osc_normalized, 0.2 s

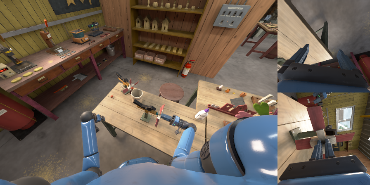R 421 -268 165, 59 81 0, -2 2 100, 14. L 490 277 111, 29 5 -95, -20 98 -2, 94. Base. Camera 105 -15 877, 64 -11 -76, -17 -99 0

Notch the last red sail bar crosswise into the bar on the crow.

[0.021, 0.024, -0.003, 0.000, 0.000, 0.000, 0.71, 0.000, 0.000, 0.000, 0.000, 0.000, 0.000, -1.00, 0.000, 0.000, 0.000]
